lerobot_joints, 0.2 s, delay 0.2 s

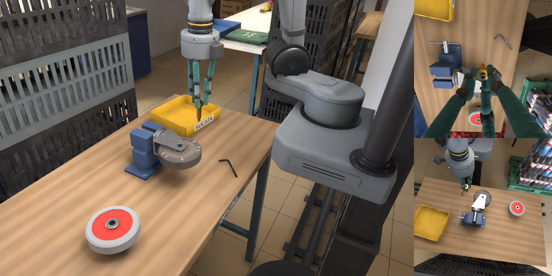R joints 17 -50 0 128 -16 61 -118, 410 87 244, 0 1 -100, -71 -71 0, 23. Torso joints 870. Base. Camera -8 778 649, 41 -73 -55, -86 -50 2
{"j1.pos": 17.1, "j2.pos": -50.4, "j3.pos": -0.3, "j4.pos": 128.2, "j5.pos": -16.0, "j6.pos": 60.7, "j7.pos": -118.2, "grip.pos": 18, "t1.pos": 870.3, "forward.pos": 0.0, "left.pos": 0.0, "turn_left.pos": 0.0}

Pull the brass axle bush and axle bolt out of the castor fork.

{"j1.pos": 20.0, "j2.pos": -45.2, "j3.pos": 6.8, "j4.pos": 140.4, "j5.pos": -9.8, "j6.pos": 38.2, "j7.pos": -82.9, "grip.pos": 11, "t1.pos": 870.3, "forward.pos": 0.0, "left.pos": 0.1, "turn_left.pos": 0.0}
